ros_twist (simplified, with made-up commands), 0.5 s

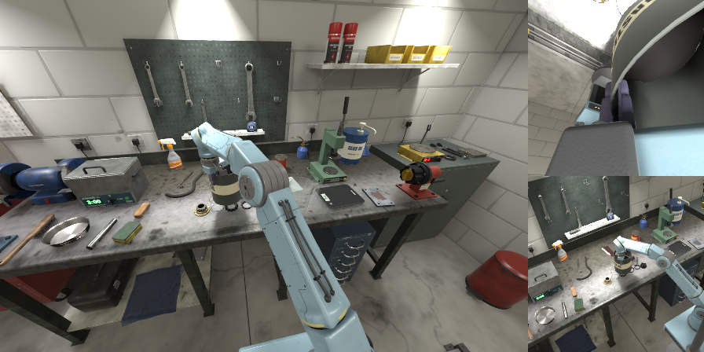R 649 267 229, 0 1 -100, 71 -71 -1, 3. Base. Camera 28 170 651, 82 -15 -55, -18 -98 0

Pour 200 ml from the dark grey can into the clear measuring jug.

twist: {linear: {x: 0.000, y: 0.000, z: 0.000}, angular: {x: -0.01, y: 0.00, z: 0.00}}
gripper: {position: 0.000}
cmd_vel: {linear: {x: 0.001, y: -0.243}, angular: {z: -0.003}}
